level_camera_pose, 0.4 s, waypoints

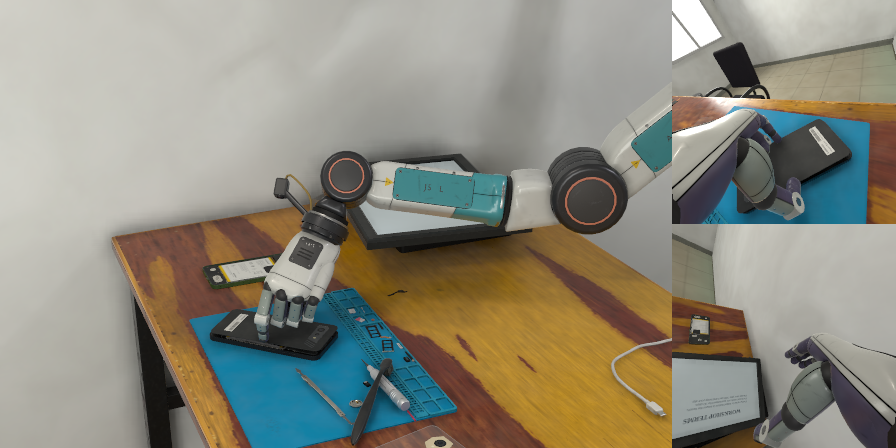R 186 289 1651, 0 100 0, -91 0 40, 93, tips 15 -10 122, 21 103 119, 4 105 123, -13 105 119, -28 101 98. L -99 672 1249, -24 96 12, 39 -2 92, 32, tips 15 -12 111, 15 -85 113, 7 -33 73, -8 -29 67, -17 -31 59. Camera 692, -1 39 92, 100 2 0
R546572663500600500409500540093t500500500i500500500m500500500r500500500l500500500 L475668562476596512539498592032t500500500i500500500m500500500r500500500l500500500

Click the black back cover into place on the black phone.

L475669562475596512540499592017t500495499i501507499m500500501r500500498l501500501
